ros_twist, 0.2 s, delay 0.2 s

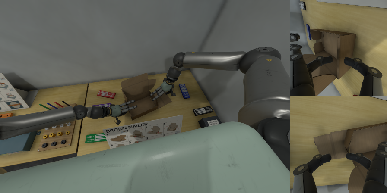R 494 -239 900, -3 14 -99, -16 98 14, 34, tips 0 -27 128, 23 101 131, 0 25 130, -23 98 133. L 434 52 862, 19 -70 -69, -11 68 -72, 26, tips 0 22 128, 23 -99 132, 0 -21 131, -23 -100 131. Base. Head -12 58. Camera 122 -15 1537, 52 -11 -85, -21 -98 0

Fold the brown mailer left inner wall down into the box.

right_twist: {linear: {x: 0.059, y: -0.146, z: -0.137}, angular: {x: 0.05, y: 0.01, z: 0.00}}
right_gripper: {position: 0.043}
right_thumb: {thumb_x: 0.000, thumb_y: 0.000, thumb_z: 0.000}
right_index: {index_x: 0.000, index_y: 0.004, index_z: -0.005}
right_middle: {middle_x: 0.000, middle_y: 0.000, middle_z: 0.000}
right_ring: {ring_x: 0.000, ring_y: 0.000, ring_z: 0.000}
left_twist: {linear: {x: -0.008, y: 0.004, z: 0.005}, angular: {x: 0.60, y: 0.18, z: -0.07}}
left_gripper: {position: 0.027}
left_thumb: {thumb_x: 0.000, thumb_y: 0.000, thumb_z: 0.000}
left_index: {index_x: 0.000, index_y: 0.000, index_z: 0.000}
left_middle: {middle_x: 0.000, middle_y: 0.000, middle_z: 0.000}
left_ring: {ring_x: 0.000, ring_y: 0.000, ring_z: 0.000}
cmd_vel: {linear: {x: 0.000, y: 0.000}, angular: {z: 0.00}}
head: {pan: 0.00, tilt: 0.00}
